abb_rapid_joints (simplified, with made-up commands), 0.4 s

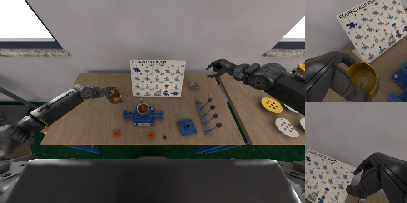R joints 28 84 -34 120 68 -25 48, 517 -279 1192, 30 50 -81, 94 0 34, 16, tips 13 20 104, 13 59 105, 5 37 62, -8 34 55, -18 33 50. L joints 31 59 -50 95 71 -38 17, 522 258 971, -7 -33 -94, -97 23 -1, 73, tips 12 3 104, 20 -83 105, 5 -82 105, -8 -35 47, -18 -35 43. Torso joints 882. Base. Head 0 57. Camera 124 0 1538, 54 0 -84, 0 -100 0
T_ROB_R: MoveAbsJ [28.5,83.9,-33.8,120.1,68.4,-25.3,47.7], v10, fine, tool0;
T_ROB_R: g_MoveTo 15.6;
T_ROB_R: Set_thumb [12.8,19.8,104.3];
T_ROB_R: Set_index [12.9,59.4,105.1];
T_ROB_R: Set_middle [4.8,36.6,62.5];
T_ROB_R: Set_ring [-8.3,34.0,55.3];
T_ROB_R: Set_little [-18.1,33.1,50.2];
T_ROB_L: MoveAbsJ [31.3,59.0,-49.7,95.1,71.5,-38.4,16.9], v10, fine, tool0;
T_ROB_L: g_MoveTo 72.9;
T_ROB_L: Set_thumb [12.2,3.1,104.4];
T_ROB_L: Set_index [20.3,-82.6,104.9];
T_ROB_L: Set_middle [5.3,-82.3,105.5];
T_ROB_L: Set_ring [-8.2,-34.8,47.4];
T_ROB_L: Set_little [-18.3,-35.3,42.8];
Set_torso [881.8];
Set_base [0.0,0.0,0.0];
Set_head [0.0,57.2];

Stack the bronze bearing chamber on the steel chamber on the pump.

T_ROB_R: MoveAbsJ [28.4,84.0,-33.8,120.1,68.3,-25.2,47.7], v10, fine, tool0;
T_ROB_R: g_MoveTo 15.8;
T_ROB_R: Set_thumb [13.2,19.6,104.3];
T_ROB_R: Set_index [12.8,59.0,104.8];
T_ROB_R: Set_middle [4.8,36.7,62.8];
T_ROB_R: Set_ring [-8.3,34.0,55.4];
T_ROB_R: Set_little [-18.0,33.1,50.3];
T_ROB_L: MoveAbsJ [37.5,57.5,-49.5,110.9,67.3,-50.9,25.9], v300, fine, tool0;
T_ROB_L: g_MoveTo 58.0;
T_ROB_L: Set_thumb [14.3,-28.3,103.3];
T_ROB_L: Set_index [19.5,-65.3,106.3];
T_ROB_L: Set_middle [4.6,-69.0,105.2];
T_ROB_L: Set_ring [-8.3,-34.5,47.6];
T_ROB_L: Set_little [-18.0,-35.3,42.7];
Set_base [-0.2,0.2,0.0];
